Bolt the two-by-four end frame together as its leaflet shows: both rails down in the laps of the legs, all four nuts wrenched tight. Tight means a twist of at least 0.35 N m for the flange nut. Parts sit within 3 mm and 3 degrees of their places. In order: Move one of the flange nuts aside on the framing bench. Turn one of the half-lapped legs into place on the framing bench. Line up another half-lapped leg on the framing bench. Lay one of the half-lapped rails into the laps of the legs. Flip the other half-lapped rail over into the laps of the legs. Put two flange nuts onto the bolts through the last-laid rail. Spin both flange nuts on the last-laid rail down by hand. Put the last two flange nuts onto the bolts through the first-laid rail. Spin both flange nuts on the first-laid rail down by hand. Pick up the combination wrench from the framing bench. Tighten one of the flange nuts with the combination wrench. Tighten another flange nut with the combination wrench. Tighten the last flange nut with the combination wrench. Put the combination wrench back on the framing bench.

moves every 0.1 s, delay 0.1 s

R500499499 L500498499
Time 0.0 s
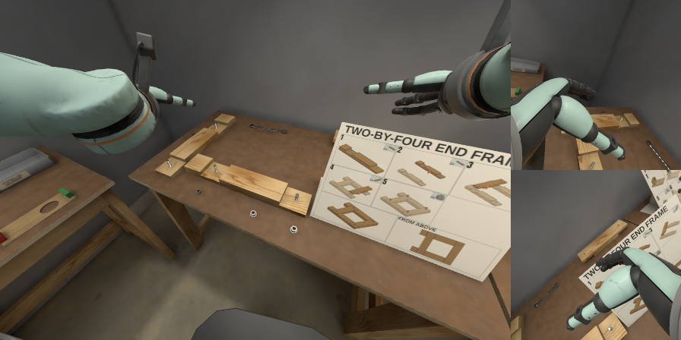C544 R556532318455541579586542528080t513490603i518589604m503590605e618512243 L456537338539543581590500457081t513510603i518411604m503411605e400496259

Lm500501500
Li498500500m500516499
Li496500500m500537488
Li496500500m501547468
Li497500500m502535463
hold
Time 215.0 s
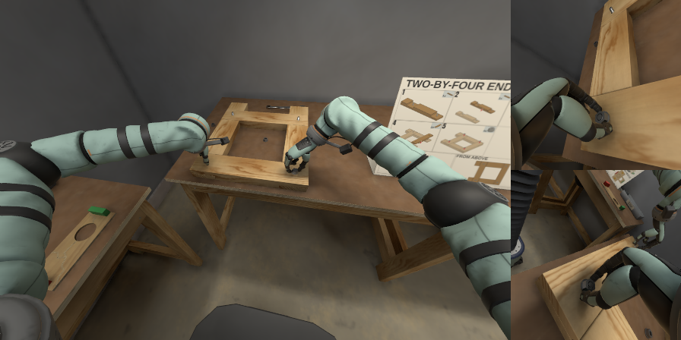C547 R529603340500600500401500485010t513523604i513554605m506536562e585566281 L453603356500600501541501409013t513480604i513446606m505463562e398551296

Ri500496500 Li501507500
Ri500498500 Lt500499500i500503499
Rt500505499i500497499 Lt500495499i501507497m500500499
Rt501509498i501493497m500500498 Lt501490498i502511496m500500497
Rt501512497i502491496m500500497 Lt501490498i502511496
R501499499501501500500t500505499i501496499 L501499498500502500500t500495499i501506498m500500497
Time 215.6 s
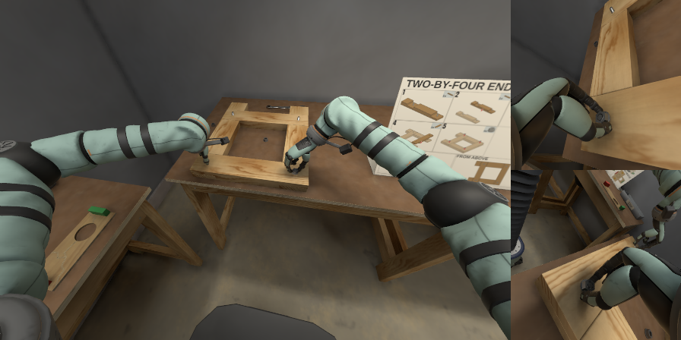C547 R529603340500600500401500485007t513524604i513550604m506536561e585566281 L453603356500600501541501409008t513477604i513450605m505463561e398551296

R501499499500512500500m500500497 L501500498500512500500m500500497
R501499499500525500500 L501500499500524500500i501506498
R501499499500532500500m500500498 L500500499500530500500m500500498
R501499499500533501500 L500500498500532500500
R501499499500533501500 L500500499500532500500e487497488
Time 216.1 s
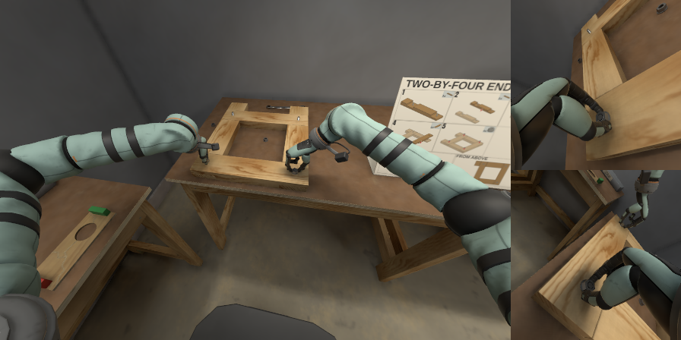C547 R529603340501600500402500517006t512525604i514551605m506537557e592568278 L453603356500600500512500401007t513477604i514450605m505463557e393551292

R501499499500533501500t502507499i500493498m500500499 L500500499501532500500
R501500499501532500500t503508498i501492497m500501498 L500500499501532500500
R501500499500532500500 L499500499500532500500
R500499498500532501500t502510497i501491497m500500498 L499500499500532500500
R500499498500533500500 L499500499500532500500
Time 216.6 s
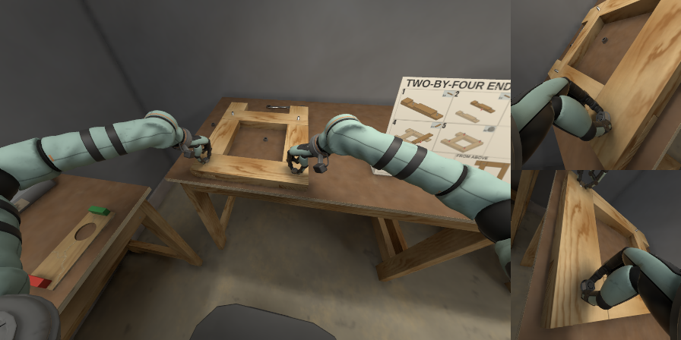C547 R530603340500600500435500576006t512525604i514550604m506537555e600564274 L454603356500600500448500415007t514477604i514451605m506463557e387550287

R500499499500533500500t503510498i501490497m500500498 L499500500501531500500
R500499499500532500500 L499500500501531500500
R500500499500532500500e486500508 L499500499500532500500
R499500499500533500500 L499500499500532500500t499495499i501507498
R499500498500533500500 L499500499500531500500t499493499i501508498m500500499
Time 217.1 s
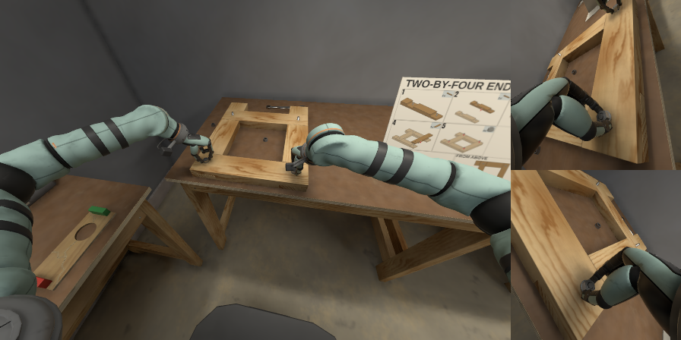C547 R530603340499600500492499600006t512525604i513550605m506537553e597562277 L454604356500600500409500460008t514477604i514451605m506463557e388554289

R499500498500533499500 L499500500500532500500i501509497m500500498
R499500499499533499500 L499500500500532500500t499492498i502511496
R499500499499531500500 L499500499500530501500
R499500499500520499500 L499500500500520501500t498491498m500499498
L499500500
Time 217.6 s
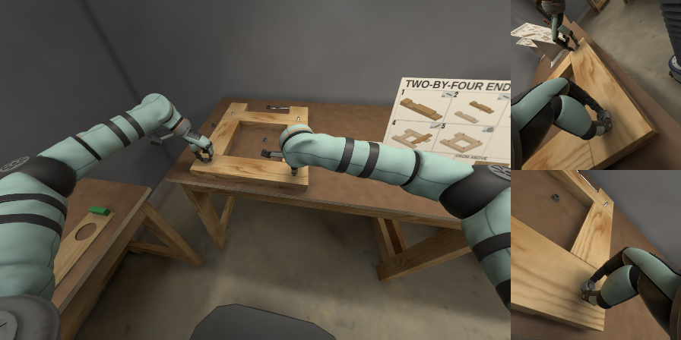C547 R530603340499600501549500587006t511525604i513550605m506537553e586558283 L454603356500600500401500515007t514476604i514451605m506463555e398559296

hold
hold
R500499499500500500500t505510497 L500499499500500500500
hold
hold
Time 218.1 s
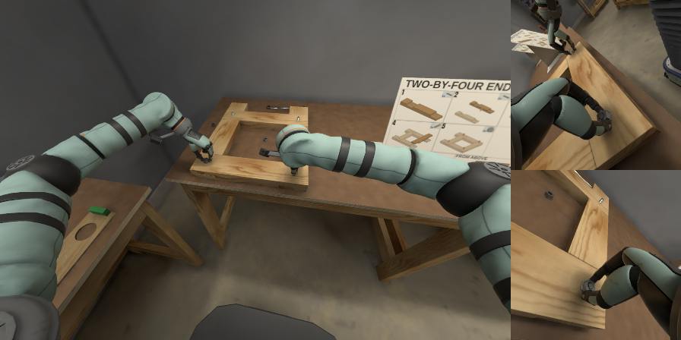C547 R530603340500600501552499585006t511525604i513550605m506537553e584557284 L454603355500600500402500518007t514476604i514451605m506462553e399559297

hold
Ri501492497 Li501510497
Rt501504499i500496499 Lt500496499i500505499
Rt499500500i500501500 Lt500501500i500499500
Rt500499500
Rt500498500i500502500 Lt500502500i500499500
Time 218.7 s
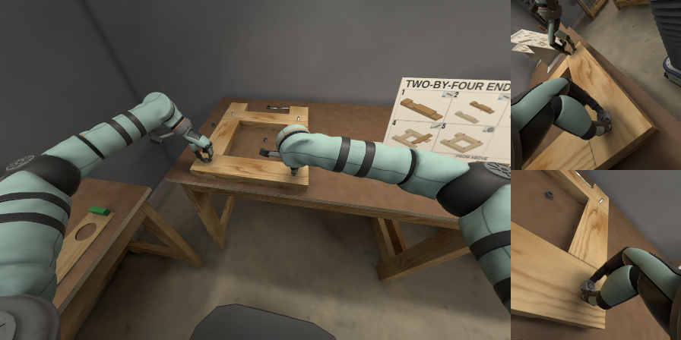C547 R530603340500600501552499585007t511524604i513551605m506537553e585557283 L454603355500600500402500518009t514477604i514449605m506462553e399559297

Rt501498500i500502500 Lt500503500i500498500
Rt501496500i500504500 Lt500504500i500497500
Ri500503500 Lt500502500i500497499
Lt500499500
Rt501500500i500502500m500499504 Lt500499500
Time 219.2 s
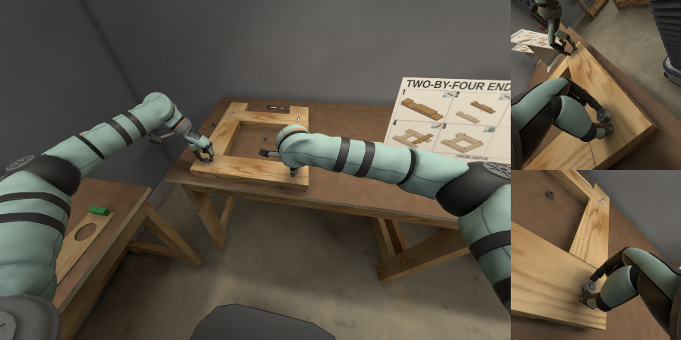C547 R530604340500600501552499585014t512520604i513555605m506537553e585557283 L454604355500600500402500518014t513480604i514445605m506462553e400559297

R501498499i500502500m500499506 Li500497500m500501503
R500498499499485500500i500502500m500500507 L500498499500486500500i499497501m500501506
R500497499499465500500m499500505 L500497500500466500500m500501506
R501497498500454500500m499500503 L500497499500455500500t499501500m500500505
R501498498501451500500 L500497498501453500500
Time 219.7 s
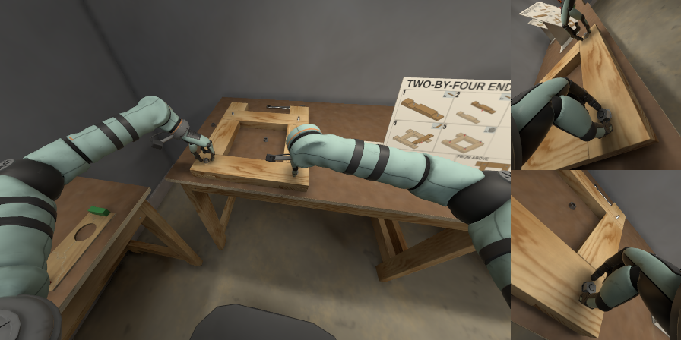C547 R530603339500600499520500598014t513520604i513558605m505536561e590560281 L454604355499600500401499484014t513479604i513442605m506463559e395558293

R501499499501450501500m500500501 L500498498501453500500
R501499500500450501500 L501498499500453499500m500500501
R501499500500451501500 L501498499500454499500m500500501
R501499500500451501500 L501498499500453499500
R501498500500450501500 L501498499501453500500m500500501
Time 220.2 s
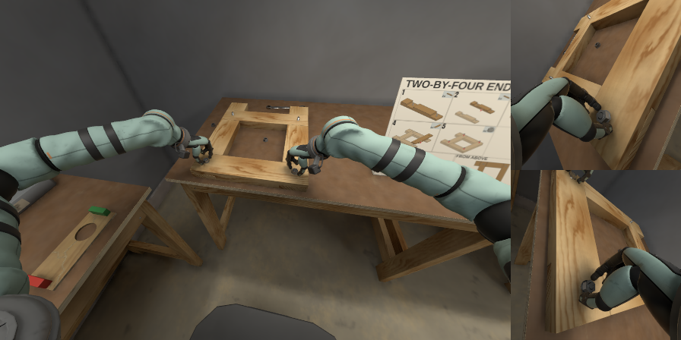C547 R530603340501600500439501580014t513520604i513558605m505536562e600565274 L453604356499600499443499418015t513480604i513442606m506463561e387549287

R500498499500451501500 L500498499501453500500
R499499499500451501500 L500499499500452500500
R499501499501451500500 L500500499500453501500
R499500498501466500500 L501500499500468502500
R500499498500486500500 L501500498500487501500i499499500
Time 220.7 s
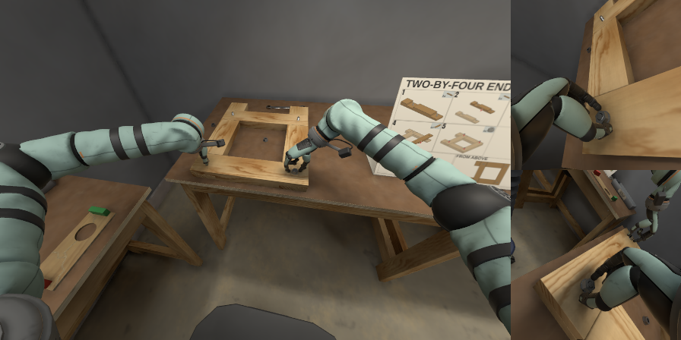C547 R529604340499600501400499491014t513520604i513558605m505536562e588567280 L453604356501600500536500407014t513480604i513442605m506463562e395550294

Rt499500500 L500500498500497501500
hold
Li499501500
Rt500504500i500496500 Lt500496500i500505500
hold
Rt500504500 Li500506500
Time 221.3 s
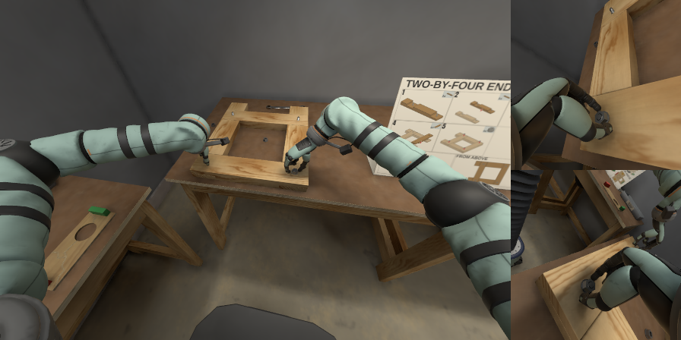C547 R529604340499600500401499485013t513521604i513557605m505536562e585566282 L453604356500600501541501409014t513479604i512443605m506463562e398550296

Rt500504500i500496500 L500500498t500501500i501507499
Rt500502500i500496500 Li501507500
Rt500499500i500496500 Li501506500
Rt500503499i500498499 Lt500497500i500504499
Rt501508498i501495498m500500499 Lt501493499i501507497m500500498
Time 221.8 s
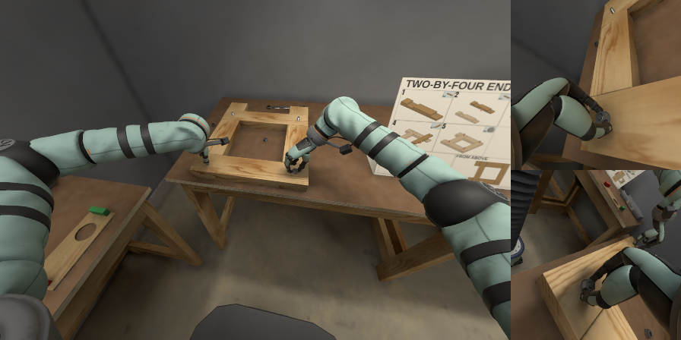C547 R529604340500600500401500485009t513523605i513553606m505536562e585566282 L453603356500600501541501409010t513479604i513449606m506463562e398550297

R501499499500510500500m500500498 L501500498499510500500i501506497m500500497
R501499499500523500500m500500497 L501500498499524500500t500492499i501508498
R501499498500530500500 L500500498500531500500i501507498m500500497e483499486
R501500498500532500500i500496499m500500498 L500500498500533500500
R501500499500532501500i500495499m500500498 L500500499500533501500m500500498
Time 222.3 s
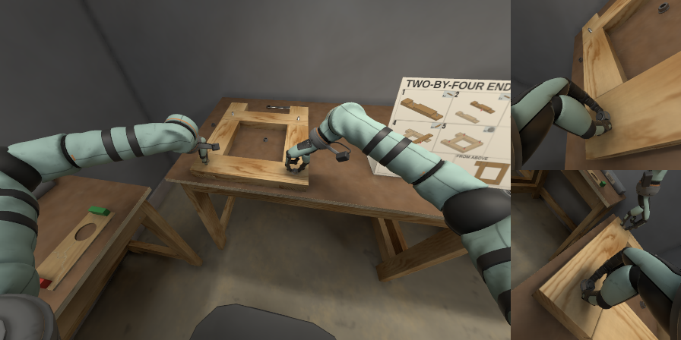C547 R529603340500600500401500514006t512526604i514552605m505536559e592567278 L453603356500600501514501401007t513476605i513450605m506463559e393550292

R500500499500532501500 L500500499500533500500
R500500499500532500500t503507498i501494498m500500498 L500500499500534500500
R500500499500532500500 L500500499500534500500
R500500498501532501500t503509498i501492498m500500498 L499500499500533500500
R500500498501532501500t504511498i501492498m500500498 L499500500501533500500
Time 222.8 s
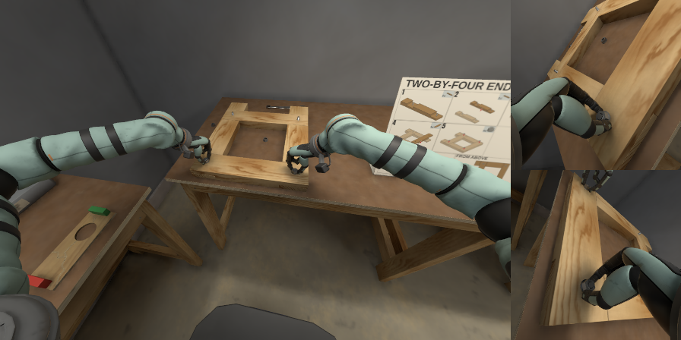C547 R530604340500600500432500573006t511526604i514551604m505536556e600564274 L453603356499600500447500415007t513476605i513450605m506463557e387549287

R500500498500532500500 L499500500501533500500
R499500499500532500500 L499501500500533500500
R499500499500532500500i501491497m500501498 L499501500500533500500
R499500499500532500500 L499500500500533500500
R498500499500533500500 L499501500500533500500
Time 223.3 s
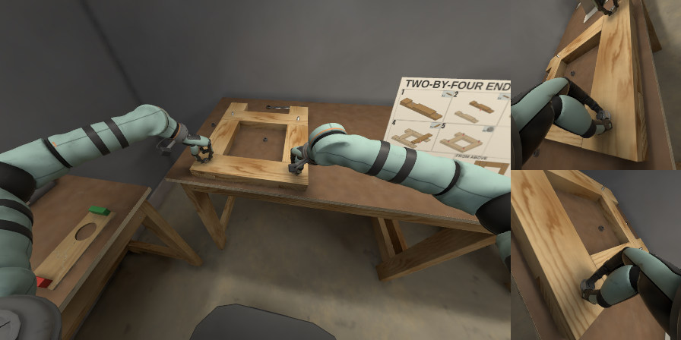C547 R530603340499600500486500599005t512527604i513552605m505537554e598561277 L453604356499600500407500462007t514476605i513450605m506463557e389553289

R498500499500533500500 L499501500500533500500t497494498i501508498m500500499
R498500499500532500500 L499501500500533500500
R498500499500531499500 L500501500500533500500
R498500500500522499500 L500501500500523500500
R498500500500510500500 L499501501500510500500
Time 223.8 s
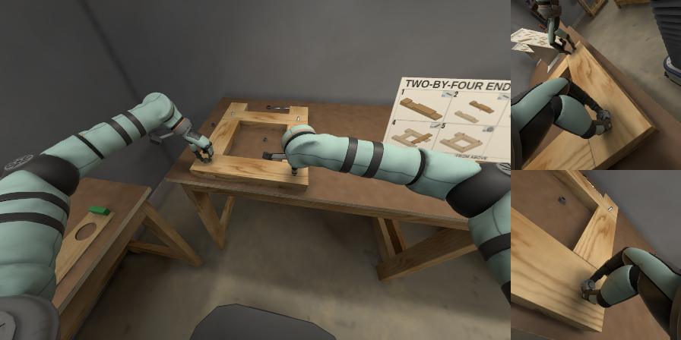C547 R530603340500600501543500590005t511526604i513552605m505537553e587557283 L454603356500600500402500521007t514476604i513450606m506463556e399559297

hold
R499500500
R500499500 L500499500500500500500
Rt505510496
R499499500 Li502509497
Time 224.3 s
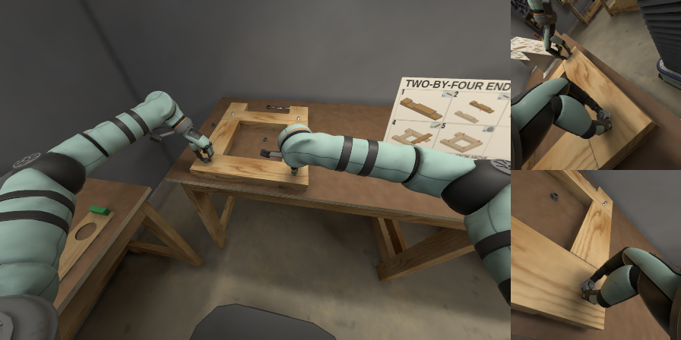C547 R530603340499600501548500588005t511526604i513552605m505537553e585556284 L454603356500600500403500525007t514476604i513449606m506463556e401559299

Lt497492498i502510497
Lt497491497i502511496m500500499
R500499499 L500499499500500500500
Lt498489497i502512496m500500498
hold
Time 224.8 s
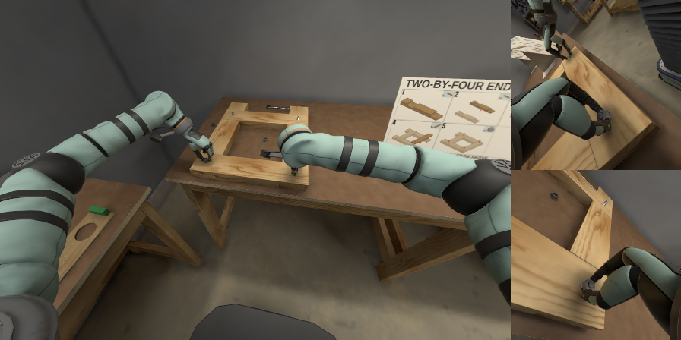C547 R530603340500600501548500588006t512526604i513551605m505537553e585556283 L454603355500600500403500525006t513476604i514450605m506463556e401559298

hold
Rt503506499i501495499 Lt499494498i500507498
Rt500501500i500499500 Lt500499500i499501500
Rt500499500i500501500 Lt500501500i499499500m500500501
Rt500499500i500501500 Lt500502500i500499500
Rt500498500i500502500 Lt500502500i500498500
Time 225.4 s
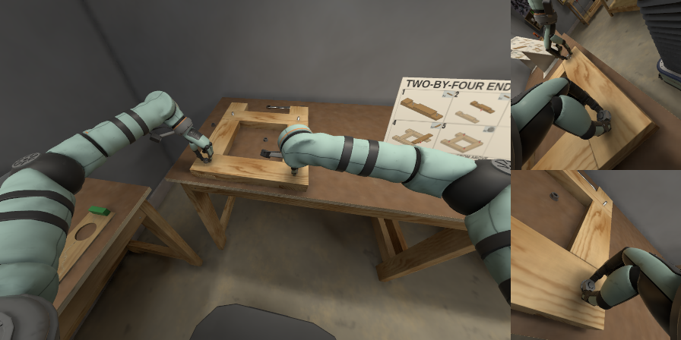C547 R530603340500600501548500588008t511525604i513553605m505537553e586556283 L454603355500600500403500525008t512477604i513448606m506463555e401559298

Rt501498500i500503500 Lt500503500
Rt501498500 Lt500504500i500493499m500500502
Rt501498500 Lt501502500i500493499m500501503
Li499493499m499500505
Rm500500501 Li499498500m499500505
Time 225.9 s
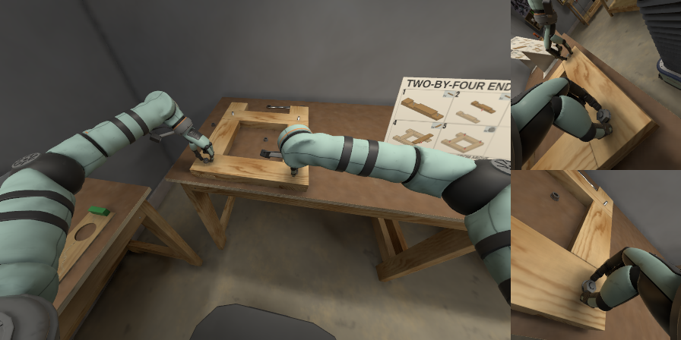C547 R530604339500600500548500588012t512522604i513556605m505537553e586556283 L454603355500600500403500525015t512480604i514442605m506464557e401559298

R501498499500492500500i500501500m500500502 L501498499501493500500
R500498499500473500500i500502500m500499505 L500498499501474500500i500502500m500500502
R499498499500458500500t500499500m500499506 L499498499500458500500
R500497499500453500500m500498504 L500498498500452500500t500497500
R501498499501452500500m500499503 L500498498500451499500t500493499i500505499m500500499
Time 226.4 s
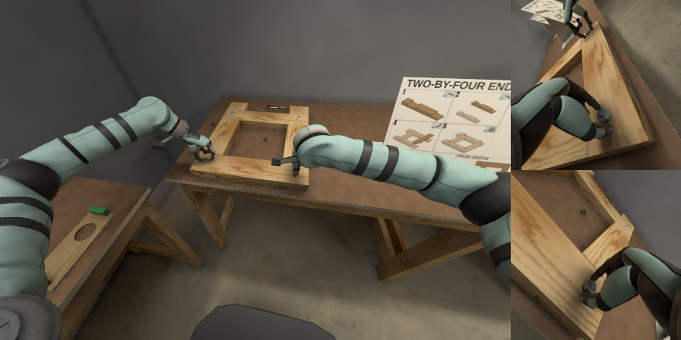C547 R530603339500600499504501600013t512521604i513558605m505536558e593559279 L453604355499600500402499480015t513480604i513441605m505464562e394557292

R501499499501451501500m500500502 L501498499501451499500t501489498i501509498m500500497
R501499500500451501500m500501503 L501498499500452499500t500502500i500499500m500500501
R501499501500452501500m500501501 L502498499500452499500t500505501
R501498500500453501500m500501501 L502498499500451500500t500506501i499495502m500500502
R500498500500452501500 L501498499501450500500i499498501
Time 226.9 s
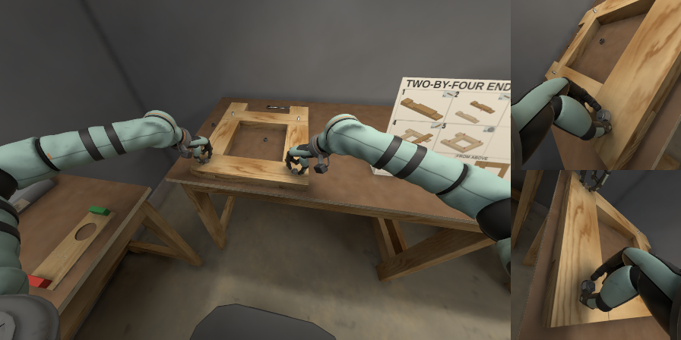C547 R530603340501600500429501570014t512521604i513558605m505536562e600564274 L453604356500600499450499414011t513477604i513443605m505464562e387549287

R500499499500452501500m500500501 L500499499501451500500t500501500
R500500499500452500500 L500500499500451500500
R499500499501459500500 L500501499500458501500
R499500499501478500500 L500501499501478502500
Rt501501500i500499500
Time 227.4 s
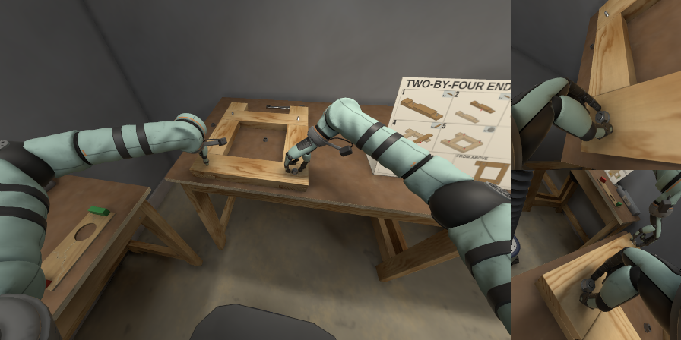C547 R529604340499600501400499490014t512521604i513558605m505536562e587566281 L453603356501600500536500407014t513480605i513442605m505464562e396550295

Rt500505499i500495499m500500499 L500500499500499501500
Rt501510498i501491498m500500497
Rt501510498i501491498
Rt500504500i500498500m500500497 Lt500495500i500504500
Ri500499500m500500497 Li500505500
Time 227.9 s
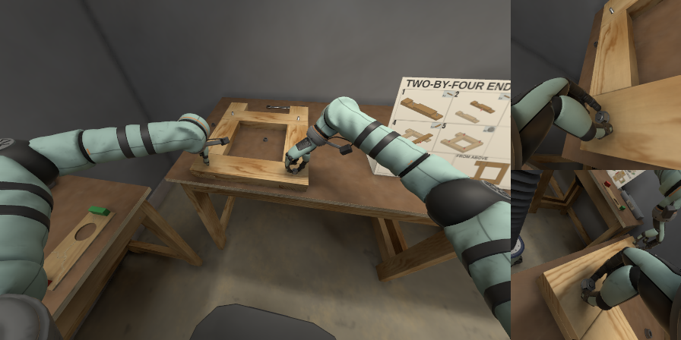C547 R529604340500600501401500485006t513526603i513552604m505536559e585565282 L453603356500600501541501409014t513480604i513442605m505464562e398550297

Ri500498500 Li500505500
Rt501505499i500497499m500501498 Li501506500
Lt500501500i501506500
Ri500497499 L500501499i501507500
Li501508500
L500501498499500500500t500499500i501509499
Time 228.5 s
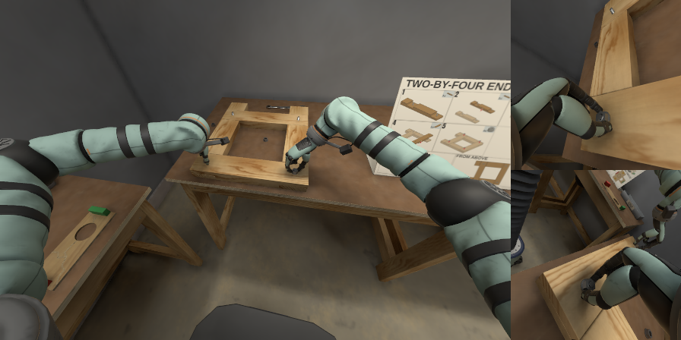C547 R529604340500600501401500485007t513525604i513552604m506537556e585565282 L453603356500600501541501409010t513478605i513447606m505464562e398550297

Lt500498499
Lt500493499i501510497
Lt501492498i502512496m500500498
Lt500492498m500500497
R500499499500505500500 L501501498499504500500
R500499499500517500500 L501502498499515500500m500500497
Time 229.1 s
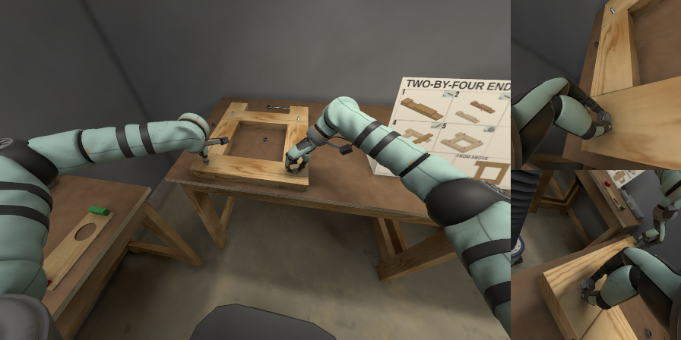C547 R529604340500600501401500486007t513525604i513552604m506537556e585565282 L453603356500600501541501409007t513477604i513451606m505464560e398549296

R501500498500526500500 L501502498500525500500e488500490
R501500498500529501500t501506499 L501501498500528500500
R501500499500530501500t502505499 L501501498500528500500
R501500499500531501500 L501502498500529500500
R500500498500531501500 L500502498499529500500
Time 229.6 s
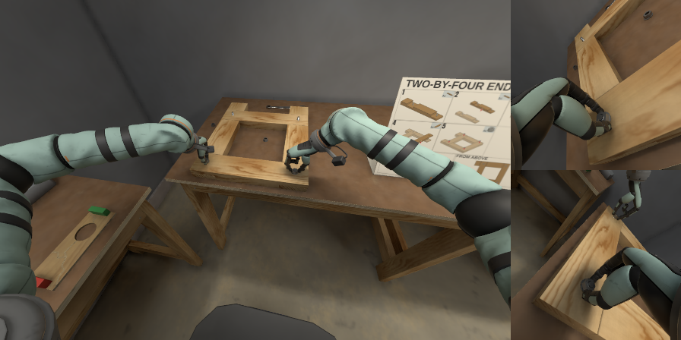C547 R530604340500600501405500530006t511526604i513552604m506537556e595566277 L453603356500600501501501400007t513477604i514451606m505464558e391549291

R500500498500530501500 L500501498499528500500
R500500498500530500500 L500501499500528500500
R499500498500530500500 L499501499500528500500
R499500498500530501500t504504499 L499501499500528500500
R499500498500530501500 L499502499500528500500
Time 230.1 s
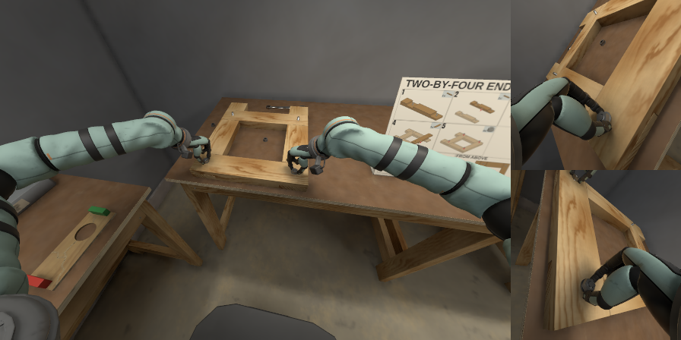C547 R530604340500600500441500581006t510526604i513552604m506537556e601562274 L453603356500600500445500416007t513477604i514452606m505464558e387549287

R499500499500530500500 L499501499500528500500
R499500499500531500500 L498501499500528501500
R498500499500531500500 L498502499500529501500
R498500498500530500500t505505499i500498500 L499502499500529500500
R498500499500530500500 L498502500500528500500
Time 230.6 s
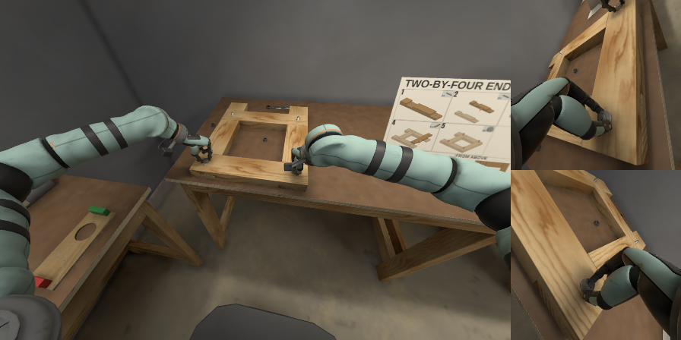C547 R530604340499600500489500599005t510526603i513552604m506537556e597559277 L453603356500600501412500452007t514477604i514451606m505464558e388552288

R497500499500530499500 L498502500500528500500
R497500500500531499500t506505499 L498502500500528501500
R497500500500531500500 L499502500500528501500
R498500500500525500500 L499502500500524501500
R498500500500514499500 L499502500500513501500
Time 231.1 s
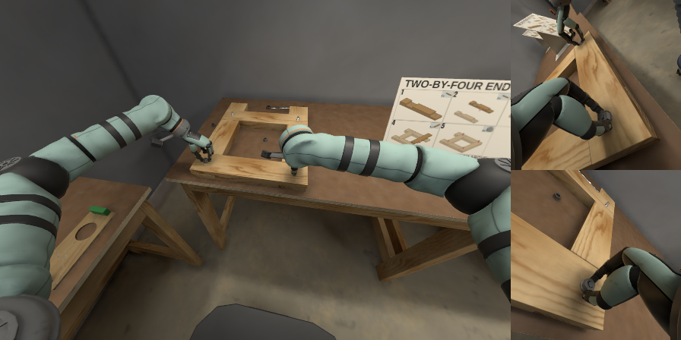C547 R530604340499600500549500587006t511526604i513552604m506537556e586555284 L454603356500600501400500507006t514477604i514451606m505464558e396558295

hold
L498502500499501500500
hold
hold
R499499500 L499499500500500500500
Rt506506499i501497499m500500499
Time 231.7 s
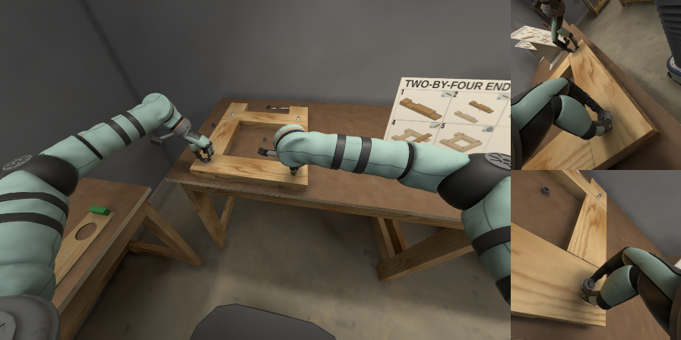C547 R530604340500600500556500583006t511526604i513552604m506537556e583554285 L454603356501600500401501514006t514477604i514451606m505464558e398559297

hold
Rt506507498i501496499m500500499 Lt498491498i501511496m500499498
Rt504505499i500497500 Lt499494498i501508497m500500499
Rt501501500i500499500 Lt500498500i501502500
Rt500499500i500501500m500500501 Lt500501500i500499500m500501501
Rt500498500i500502500 Lt500502500i500499500
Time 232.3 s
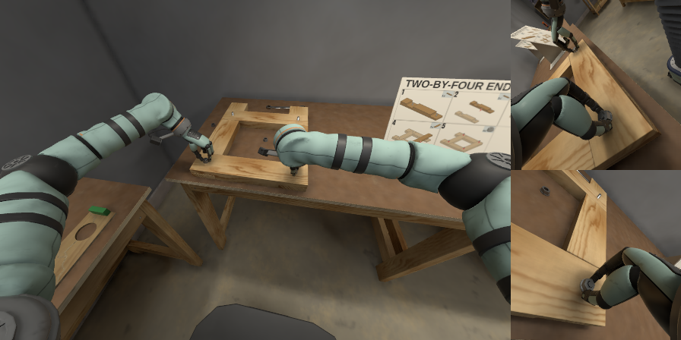C547 R530604340500600500556500583006t511525604i513552605m506537555e583553284 L454603356501600500401501514007t514477604i514450607m505463557e399559297

Rt501498500i500502500 L500500499t500502500i500499500
Rt501498500i500502500 Lt500503500i500498500
Lt500506500i500492499m500500501
Lt499504500i499489498m500500502
Rt502499500 Lt499502500i499490498m500499503
